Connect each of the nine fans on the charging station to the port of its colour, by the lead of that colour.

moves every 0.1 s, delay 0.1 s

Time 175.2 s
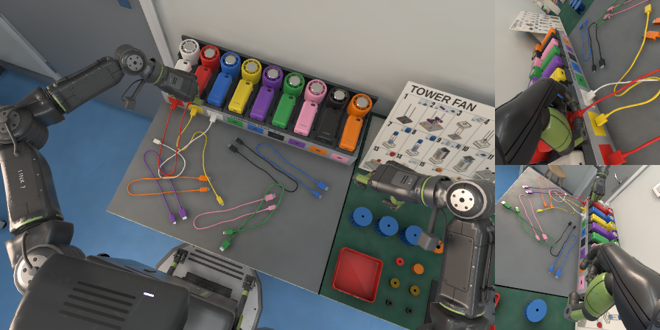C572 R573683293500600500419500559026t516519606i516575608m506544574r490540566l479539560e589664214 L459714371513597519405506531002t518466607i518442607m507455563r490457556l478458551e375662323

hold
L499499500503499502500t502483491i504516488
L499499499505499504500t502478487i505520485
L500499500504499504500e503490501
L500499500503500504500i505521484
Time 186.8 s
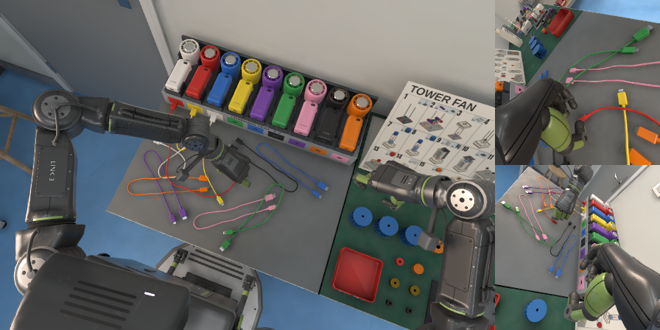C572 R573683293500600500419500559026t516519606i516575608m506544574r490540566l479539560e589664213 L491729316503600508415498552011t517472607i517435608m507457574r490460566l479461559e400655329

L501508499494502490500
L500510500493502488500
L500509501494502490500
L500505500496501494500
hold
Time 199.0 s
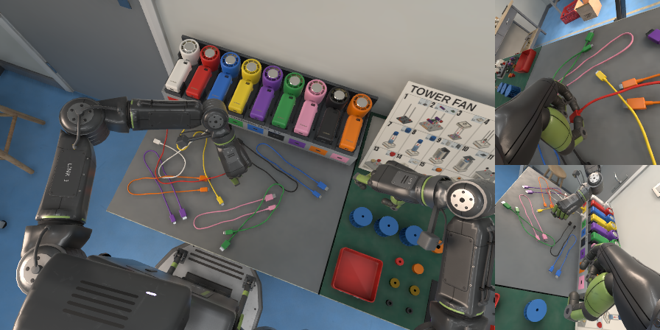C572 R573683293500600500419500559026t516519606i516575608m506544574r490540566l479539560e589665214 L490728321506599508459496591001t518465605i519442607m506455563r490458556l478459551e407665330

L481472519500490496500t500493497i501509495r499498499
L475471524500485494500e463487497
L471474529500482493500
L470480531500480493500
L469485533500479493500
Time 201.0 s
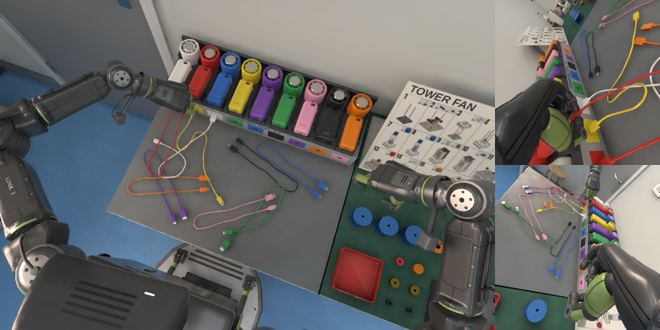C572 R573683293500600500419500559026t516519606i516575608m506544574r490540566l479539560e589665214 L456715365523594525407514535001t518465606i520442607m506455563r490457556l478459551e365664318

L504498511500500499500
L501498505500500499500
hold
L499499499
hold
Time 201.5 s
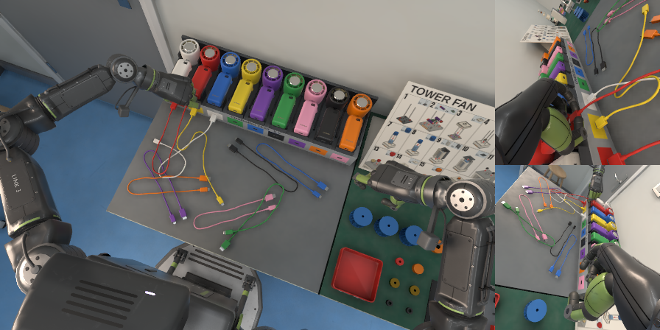C572 R573683293500600500419500559026t516519606i516575608m506544574r490540566l479539560e589665214 L458714369524594525407515535001t518465606i520442607m506455563r490457556l478459551e368665320

hold
L500500499497502508500
L501501499494504515500
L501499499495503511500
L500499500
hold
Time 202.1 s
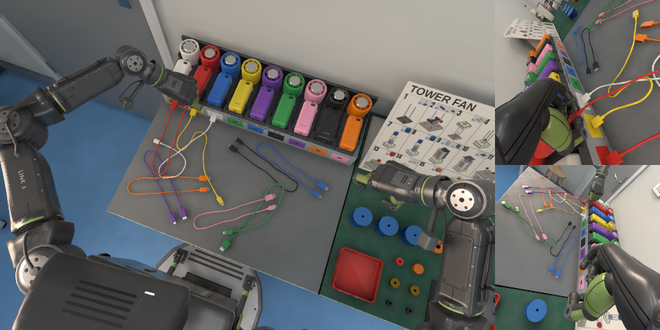C572 R573683293500600500419500559026t516519606i516575608m506544574r490540566l479539560e589665214 L458715369511598518407504538001t518465606i520442607m506455563r490457556l478459551e375662323

hold
hold
L500499500
hold
hold
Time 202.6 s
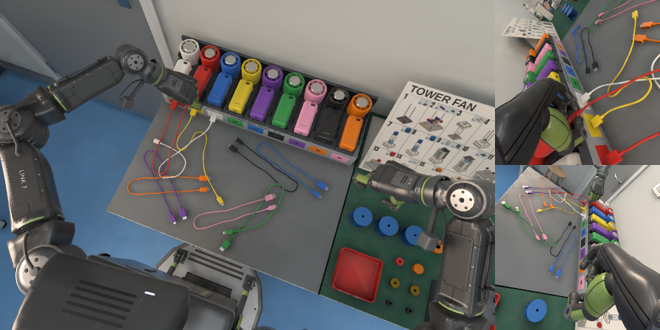C572 R573683293500600500419500559026t516519606i516575608m506544574r490540566l479539560e589665214 L458715369511598518407504538001t518465606i520442607m506455563r490457556l478459551e375662323

L498499499505499496500t502491497i501511493
L497499499509497493500t502488495i502513491
L497498500506497495500
L499498501502499498500t501487494i503514491
L501499501
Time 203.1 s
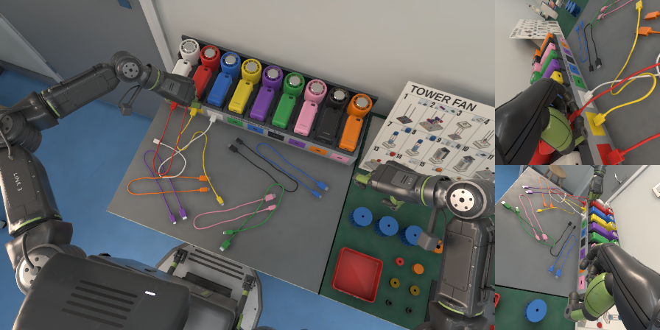C572 R573682293500600500419500559026t516519606i516575608m506544574r490540566l479539560e589665214 L458715369517595526407507535001t519465606i518442607m506455563r490457556l478459551e370663321

L501500501
hold
L499499500
L500499500
L501500499
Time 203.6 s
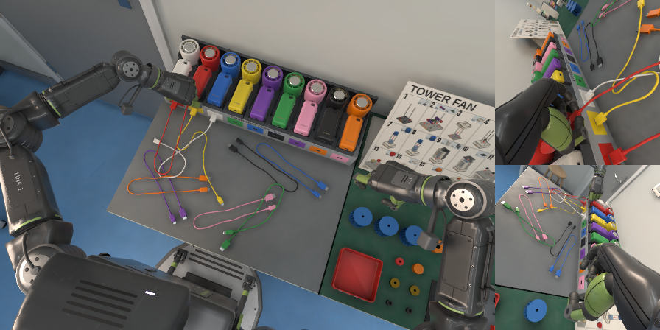C572 R573683293500600500419500559026t516519606i516575608m506544574r490540566l479539560e589665214 L458715370517595526407507536001t519465606i519442607m506455563r490457556l478459551e371663321

hold
L499500500
L499500500
L500500499
L500500499
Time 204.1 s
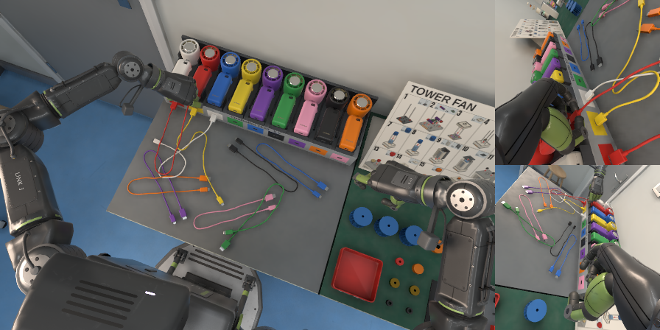C572 R573683293500600500419500559026t516519606i516575608m506544574r490540566l479539560e589665214 L459716370517595526407507536001t519465606i519442607m506455563r490457556l478459551e371664322

L499500500500500499500
L498499501499500497500
L498498501499500496500
L499498500501500502500e503493501
L500498499503500508500
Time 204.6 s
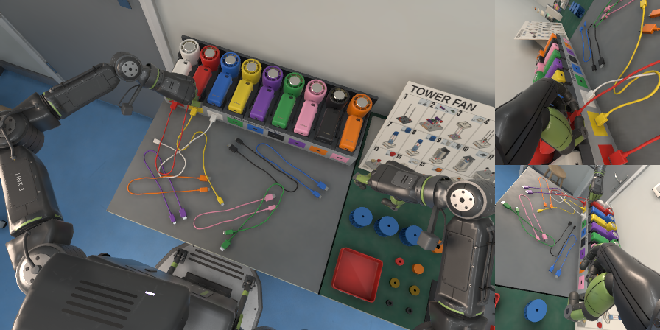C572 R573683293500600500419500559026t516519606i516575608m506544574r490540566l479539560e589665214 L458716371519595526407509535001t519465606i519442607m506455563r490457556l478459551e371664322

L500497500502500504500
L499498500499500498500
L498499500499500497500
L499499500
Lt500488495i503515490
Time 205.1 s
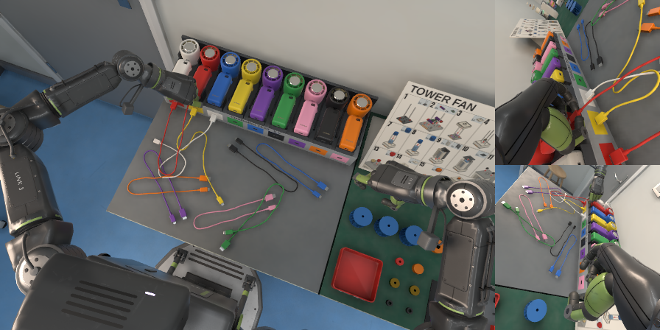C572 R573683293500600500419500559026t516519606i516575608m506544574r490540566l479539560e589665214 L459715370517595527407507536001t520465606i519442607m506455563r490457556l478459551e372663322

hold
hold
L498499498
L497499495
L497499494
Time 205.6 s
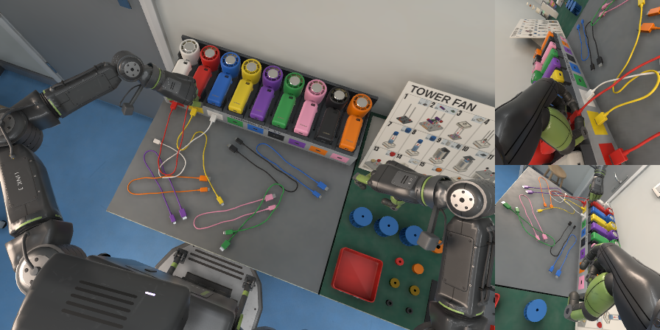C572 R573683293500600500419500559026t516519606i516575608m506544574r490540566l479539560e589665214 L458715370517595527407507536001t519465606i518443607m506455563r490457556l478459551e371663321

L498499495
hold
hold
hold
L500499500501504503500
L501499501503507506500
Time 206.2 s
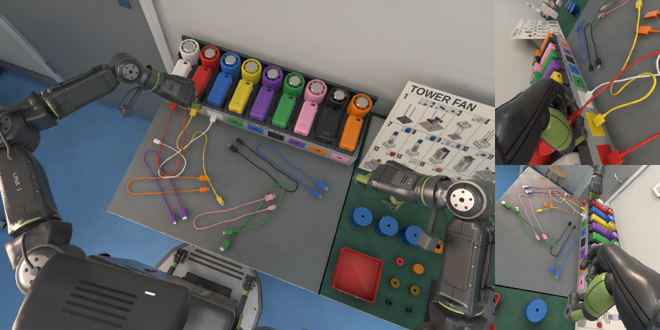C572 R573683293500600500419500559026t516519606i516575608m506544574r490540566l479539560e589665214 L458715369517595527407506536001t519465606i518443607m506455563r490457556l478459551e371662321

L502498501503505504500
L501499501
hold
L499499500
L499499500
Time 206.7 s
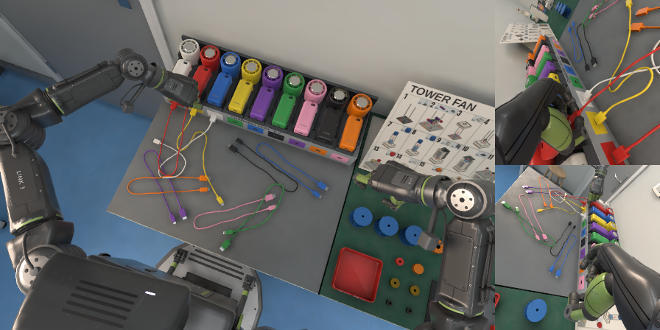C572 R573683293500600500419500559026t516519606i516575608m506544574r490540566l479539560e589665214 L459715370514595529409501542001t519465606i518443607m506455563r490457556l478459551e373662322

hold
L500499500500500501500
L500499500500500502500
L499499500500500499500
L499499501499500496500t499488494
L499499500500500499500
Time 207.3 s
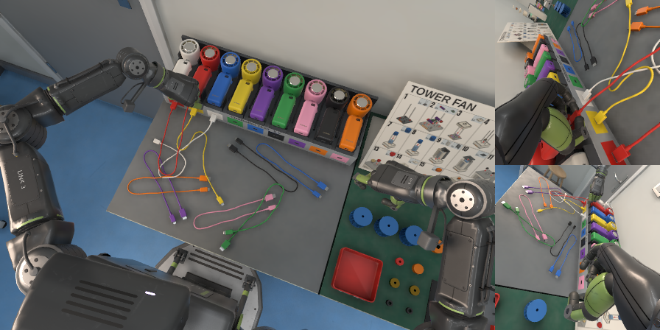C572 R573683293500600500419500559026t516519606i516575608m506544574r490540566l479539560e589665214 L459715370514595528409501542001t519465606i518443607m506455563r490457556l478459551e374662323

L499499500502500504500
L499498501501500503500
L499499501499500499500
hold
L499499501500500498500
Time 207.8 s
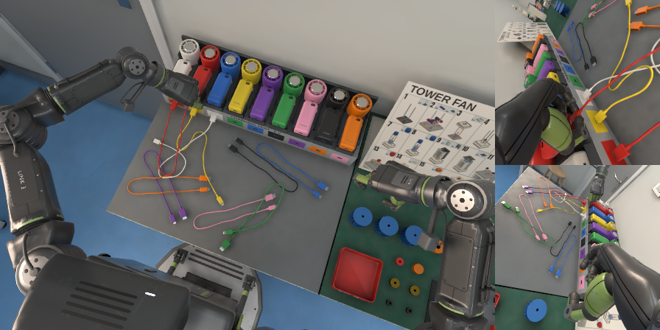C572 R573683293500600500419500559026t516519606i516575608m506544574r490540566l479539560e589665214 L459715370513595528409500542001t519465606i518443607m506455563r490457556l478459551e374662323

hold
hold
hold
hold
L499499501500501498500t499485493i504517487
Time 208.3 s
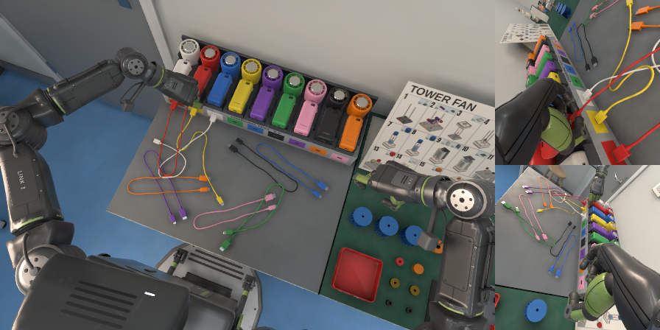C572 R573683293500600500419500559026t516519606i516575608m506544574r490540566l479539560e589665214 L459715370514595528409501542001t519465606i518443607m506455563r490457556l478459551e374662323

L499499502500502496500t500481490i505520484
L500499503499502494500t500480489i505521483
L500499503498502494500
L500499503500501499500
L500500504503500506500e506491502
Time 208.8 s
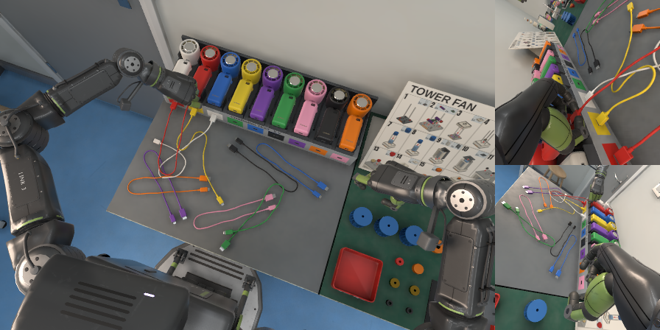C572 R573682293500600500419500559026t516519606i516575608m506544574r490540566l479539560e589665214 L459715371521594526411507546000t519464606i519442607m506455563r490457556l478459551e374665323

L500499504505500511500t500481490e512484505
L500498504505500511500
L500499505502500504500
L500498505499500497500
L500499505498500495500
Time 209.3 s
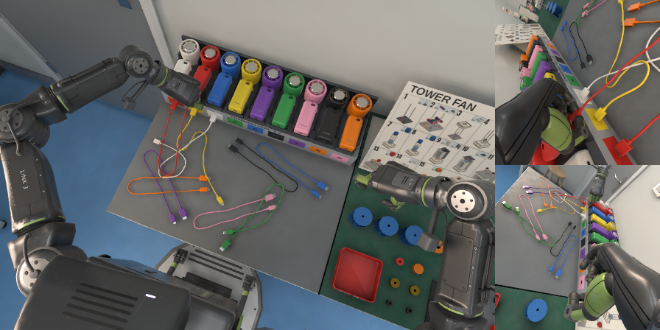C572 R573682293500600500419500559026t516519606i516575608m506544574r490540566l479539560e589665214 L459715371511595530411496546000t520464606i519442607m506455563r490457556l478459551e376661324

L500499506498500495500
hold
hold
L500499505499502497500t499480489i505522481
L500499505498505496500t499479489i505523480
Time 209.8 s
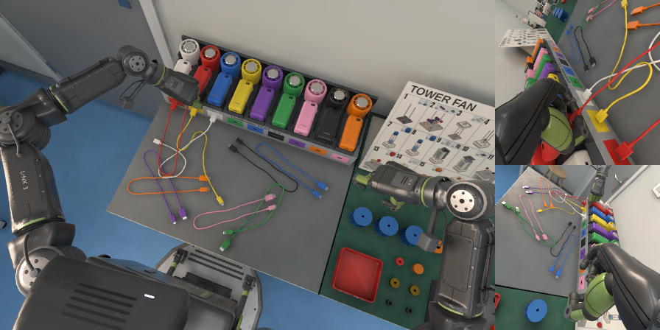C572 R573682293500600500419500559026t516519606i516575608m506544574r490540566l479539560e589665214 L459715371517595527412502548000t520464606i519442607m506455563r490457556l478459551e376663324

L500499505500504502500
L501499506503501507500
L501500506501500501500
L500500507498500493500
L500500508499500497500
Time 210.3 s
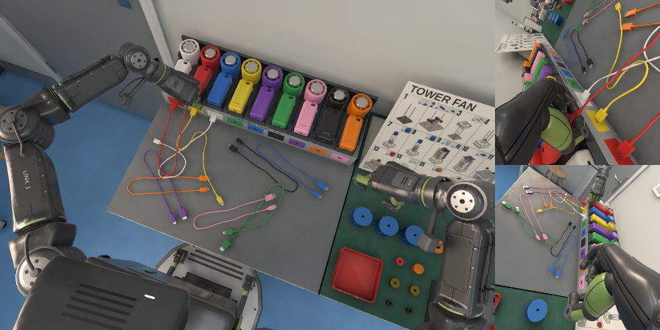C572 R573682292500600500419500559026t516519606i516575608m506544574r490540566l479539560e589665214 L459716371519595526414503552000t520464606i519442607m506455563r490457556l478459551e377665324

L501499508502500504500
L501499506
L500498503500500499500
Lt502478487i505522483
L500498502500499499500
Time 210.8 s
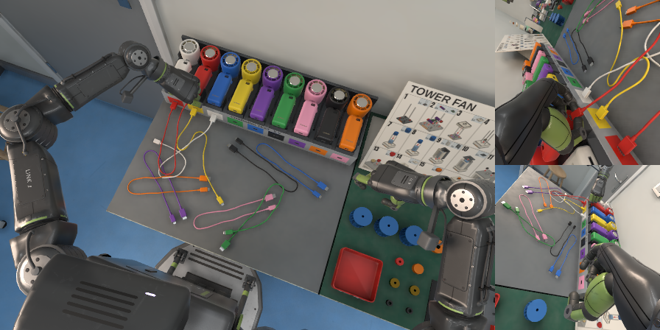C572 R573683293500600500419500559026t516519606i516575608m506544574r490540566l479539560e589665214 L459716373517595527415501552000t517464607i519444605m506455563r490457556l478459551e379664325

L501498502
hold
hold
L501497501497497501500t503479488i505520484e504494501
L501497501494494502500t502480490i504519486
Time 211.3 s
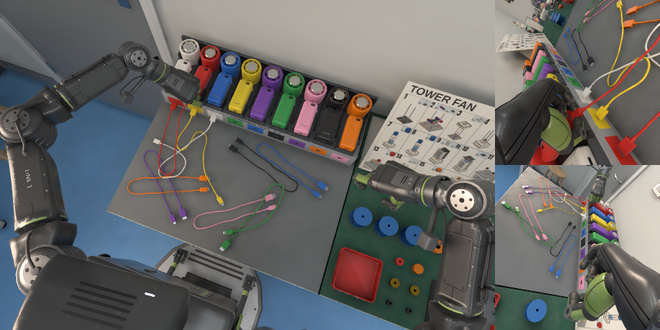C572 R573682293500600500419500559026t516519606i516575608m506544574r490540566l479539560e589665214 L459716373515596525413501550000t517465607i519444605m506455563r490457556l478459551e379663325

L501498501493493502500t502481490
L501498500493493502500t502482490i504518487
L501498500493494502500
L501498500493494502500t503482490i503517488
hold
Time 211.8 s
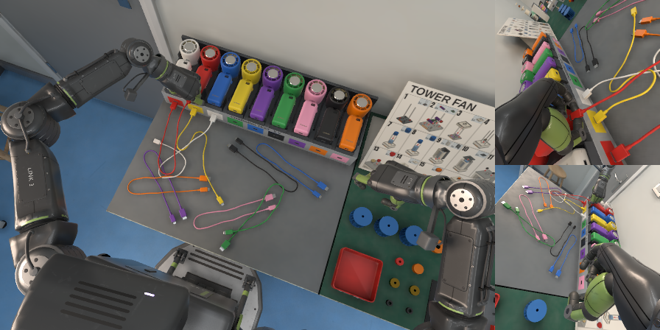C572 R573683293500600500419500559026t516519606i516575608m506544574r490540566l479539560e589665214 L459716372509599514408503539001t516465607i519444605m506455562r490457556l478459551e382662326

hold
L500499501499499500500i503516489
hold
hold
L501499500500501500500t504483491i503515490
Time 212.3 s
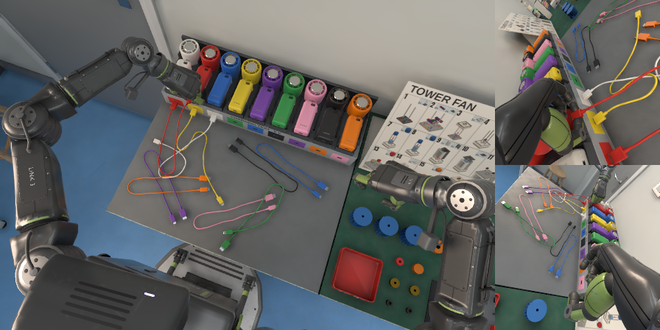C572 R573683293500600500419500559026t516519606i516575608m506544574r490540566l479539560e589665214 L459716372508599512408503538001t516465607i519444605m506455563r490457556l478459551e382662326

L501499500500503500500t504484491i503514490
L502499500501504503500t503484492i503514491
L502499500502503504500
L502498500499502498500t503484492i503513492
L501498500497501492500
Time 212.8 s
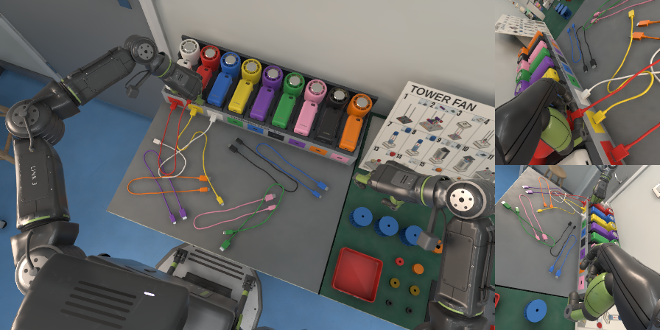C572 R573683293500600500419500559026t516519606i516575608m506544574r490540566l479539560e589665214 L460716372507599512410501543001t517466608i519445606m506455562r490457556l478459551e384662326

L501499500499500495500
L501499500501500502500t502485492
hold
hold
hold
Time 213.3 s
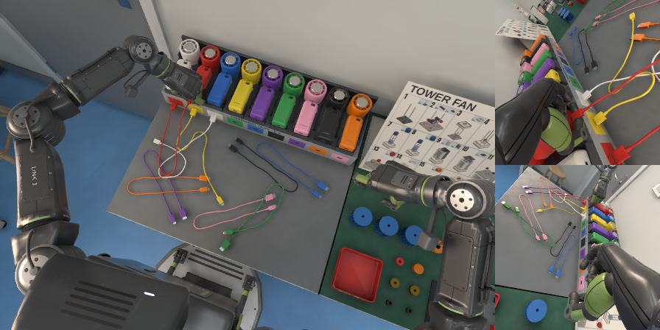C572 R573683293500600500419500559026t516519606i516575608m506544574r490540566l479539560e589665214 L460716372509599512410503543001t518466608i519445606m506455562r490457556l478459551e384663326

hold
L501499500500496500500t502484491i503512492
L501499500501492501500
L501499500501491501500e496492499
L501499500500491501500
L500499501500494501500
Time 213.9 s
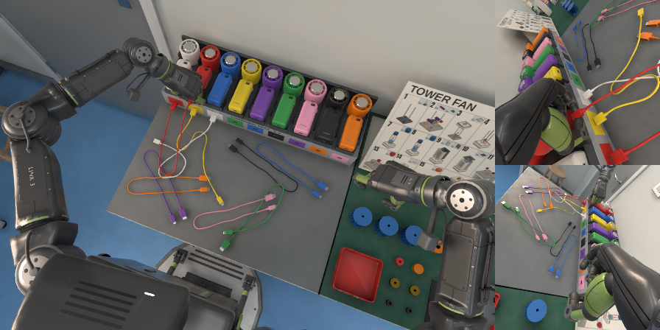C572 R573682293500600500419500559026t516519606i516575608m506544574r490540566l479539560e589665214 L460716372506599514406501533001t518466607i519444606m506455562r490457556l478459551e381660326

L500499501
hold
Li502512493
L500499501501500501500t503481489i503514492
L500500500506500505500t503478487i503516490
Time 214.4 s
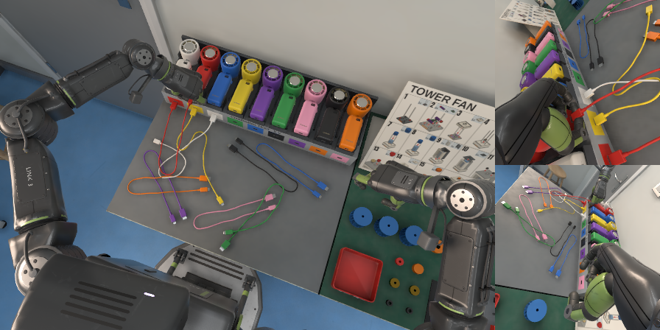C572 R573683293500600500419500559026t516519606i516575608m506544574r490540566l479539560e589665214 L460716372505599514405500530001t518466607i520444606m506455562r490457556l478459551e381660325

L500501499510500509500t503478486i503516489
L500500500507500504500
L500500501501500498500
L500500501501500501500
L500500501502499506500
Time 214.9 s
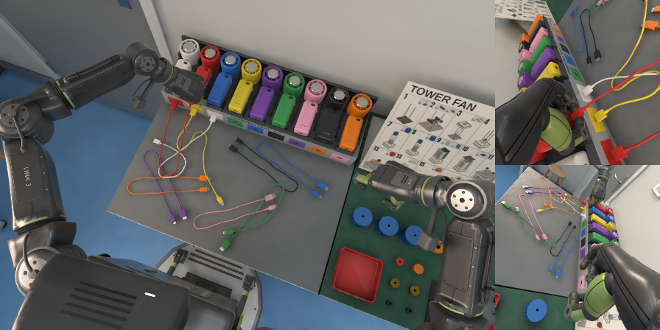C572 R573683293500600500419500559026t516519606i516575608m506544574r490540566l479539560e589665214 L460716372498597524405490530001t519465607i519444606m506455562r490457556l478459551e381657325

L499499502500500501500
L499499502498500494500
L499499503500500499500
L500499503502500507500
L500500504501499503500
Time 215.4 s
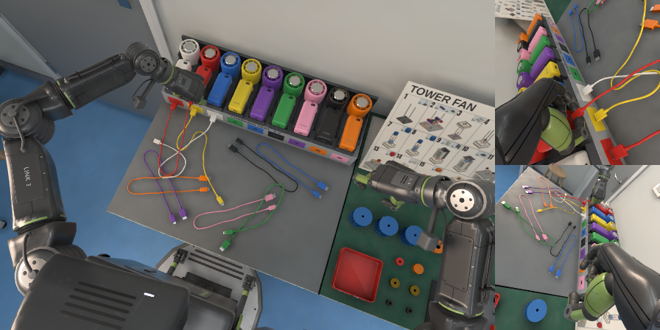C572 R573682293500600500419500559026t516519606i516575608m506544574r490540566l479539560e589665214 L460716372494597525406487530001t519465607i519444606m506455562r490457556l478459551e382657326

L500500505499499495500
hold
L499500506500500500500
hold
L500500505500499501500
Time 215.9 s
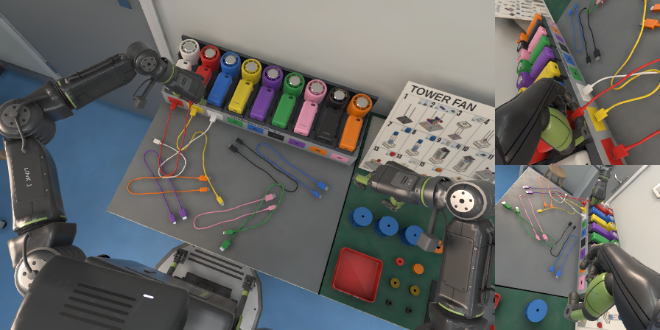C572 R573682293500600500419500559026t516519606i516575608m506544574r490540566l479539560e589665214 L460716373497597524405490530001t520465607i519444606m506455562r490457556l478459551e382658325

hold
hold
L500500505500502500500t501477485i504517489
L500500505500505500500t501476483i504518488
L500500505500506500500e507499502
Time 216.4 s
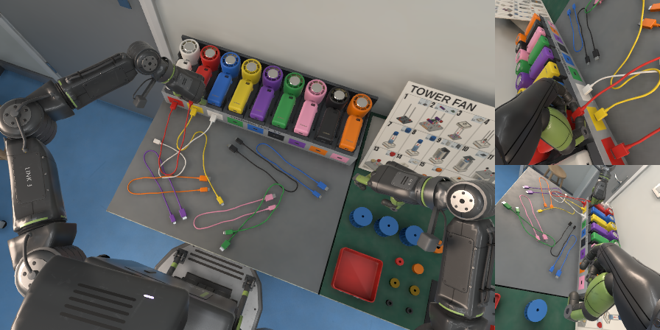C572 R573682293500600500419500559026t516519606i516575608m506544574r490540566l479539560e589665214 L460716373498597524406489534001t520465607i519444606m506455562r490457556l478459551e382658326

L499500505500506500500
hold
hold
hold
L500500505500502500500t499476483i504520487
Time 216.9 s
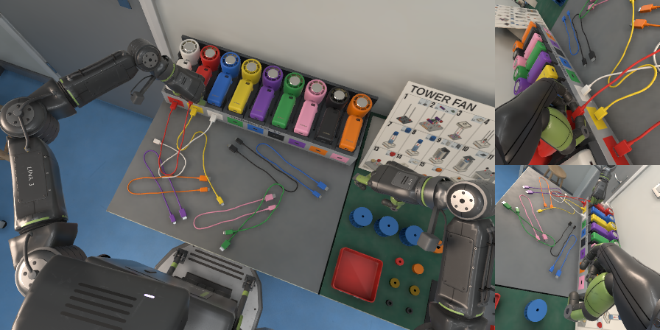C572 R573682293500600500419500559026t516519606i516575608m506544574r490540566l479539560e589665214 L460716373499597524408489539000t521465606i519444606m506455562r490457556l478459551e383658326

L500500506500504500500
L501500506500504501500i504520486
L501500507501504502500
L501500508500504499500
L501500509499503496500t500475482
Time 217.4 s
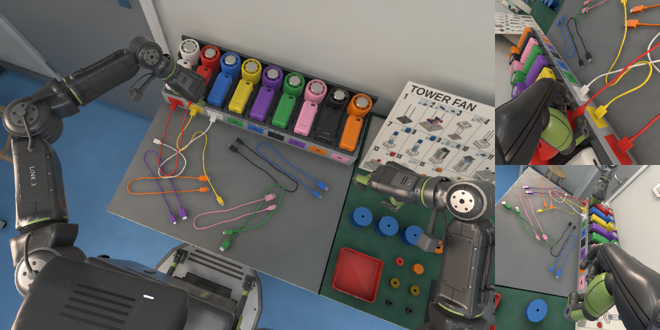C572 R573682292500600500419500559026t516519606i516575608m506544574r490540566l479539560e589665214 L460716373500597524412489546000t521465607i519444606m506455562r490457556l478459551e385659327

L501500509499502498500
L501501509500501501500
hold
L501501509501499501500
hold
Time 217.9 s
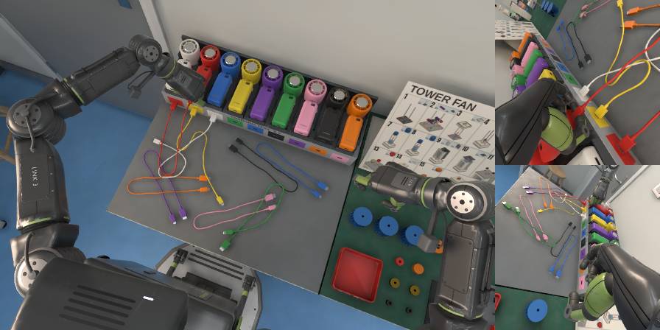C572 R573682292500600500419500559026t516519606i516575608m506544574r490540566l479539560e589665214 L460716374501597524413489549000t522464606i519444606m506455562r490457556l478459551e386660327

L501501508
hold
hold
L500500502500494500500
L500500499499489500500
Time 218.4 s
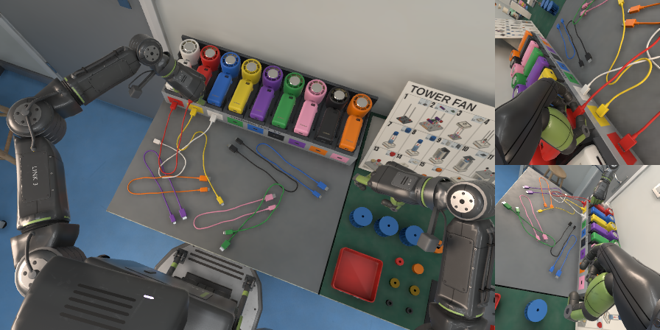C572 R573682293500600500419500559026t516519606i516575608m506544574r490540566l479539560e589665214 L460716374501597525412489545000t522464606i519444606m506455562r490457556l478459551e385659327

L499500497499492500500
L498500496
L498500496
hold
hold
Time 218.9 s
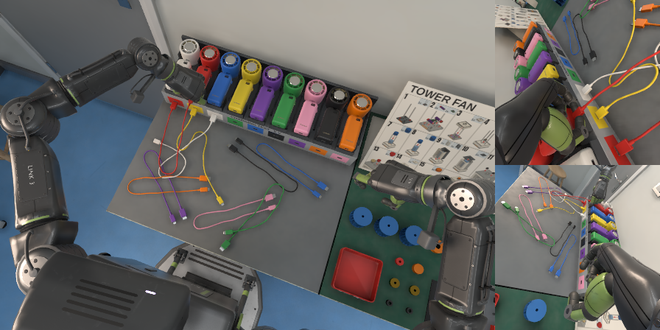C572 R573683293500600500419500559026t516519606i516575608m506544574r490540566l479539560e589665214 L460716373499597524409489539000t520464607i519444607m506455563r490457556l478459551e383658326

hold
Rt501505500i501495500 L500500500
L501500502
Ri501495500 L501500503
Ri500496500 Lt501481487i503516489
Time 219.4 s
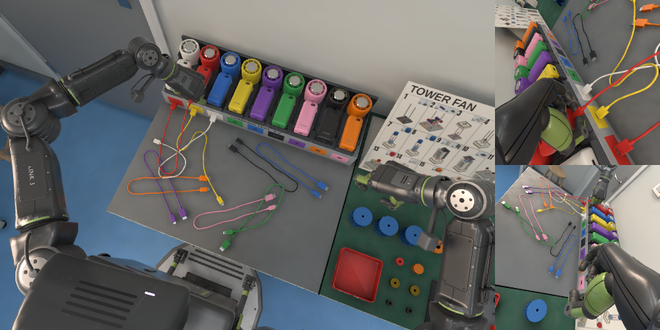C572 R573682293500600500419500559019t517523606i517571608m506544574r490540566l479539560e589665214 L460716374499597524409489539000t520465607i519444607m506455562r490457556l478459551e384659326

L499500499t500493496i501506497
Rt500502500 L499499498t500501500i500499500
Rt500500499i501498499 L498499497t500503500i500497500
R498499500500501500500t500503499i501495498m500500499r500500499l500500499 Lt500504500i500495500
R495499502502507499500t500501500i500498499 Lt498510500i498489500m500500502r500502504l500500503
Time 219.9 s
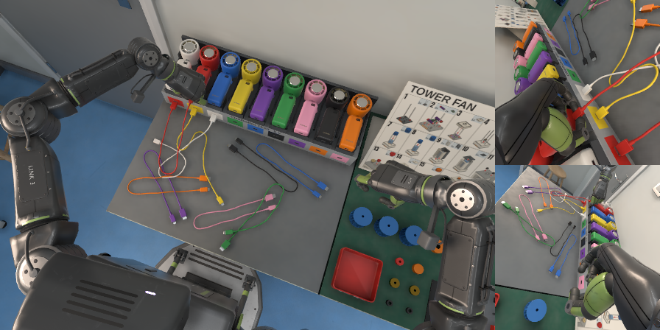C572 R573683293500600500420500560015t517525606i518566607m506544574r490540566l479539560e589665214 L460716373499597524409489539006t520468607i519440607m506455562r490457556l478459551e383658326

R491501505503514497500i500501500m500499500r499500500 L498498498t497508500m500501509l500501503
R488502509503521495500t500499501i499504501m500500501r500500501l500500501 L496493492t498504499i499495500m500501508r500502507l501502506
R485504511504526494500t500501500i499502501 L493486485t499500499i500499500m500500507r500500504e488489495
R485504510505528494500t500501500i500501501 L490479479500499500500m500500504r500500504l500500503
R486505508504528494500 L486473477499498500500t499504500i499496501m500500503l500500502
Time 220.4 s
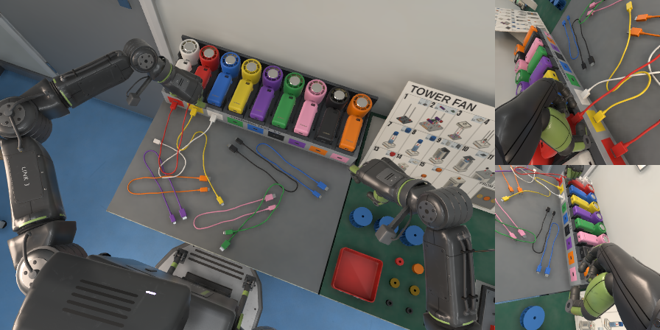C572 R567685298510599505450501586014t517527606i517568608m506544574r490540566l478539560e589665208 L458710367498597524408489539016t518475606i517432607m506456572r490459563l478460557e378654324

R487506506503528493500 L478465480497497499500t499504500r500500502
R487506505502528493500 L471457485496495499500t499505500i499494500
R487507502502529493500 L464454488494492499500t499503500r500501501l501500501e473486482
R488508499501529492500 L458455490493491499500r500501501e473487480
R488508496500529492500 L452462489492490499500e471493478
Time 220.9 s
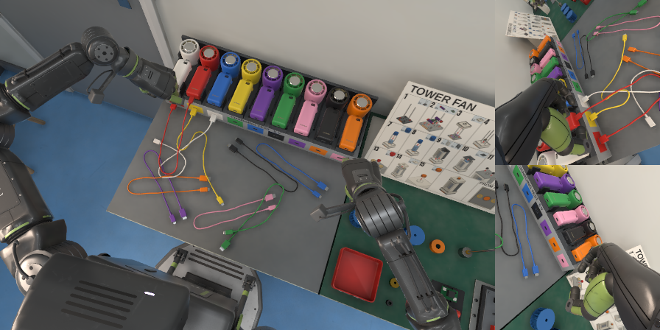C572 R562689300524597500496501600014t517527606i517568608m506544574r490540566l478539560e589665212 L443690360498598517405493530025t516481606i516425607m506456574r490460565l479461559e366649317

R487509494499529493500 L449471488491489499500
R486510492498529493500 L449485489492489498500
R485511490497528494500e491493544 L453498490492490498500e482507487
R484510489496526495500e490481538 L466503492494492499500
R484510489496523495500e487464533 L479504494497495499500
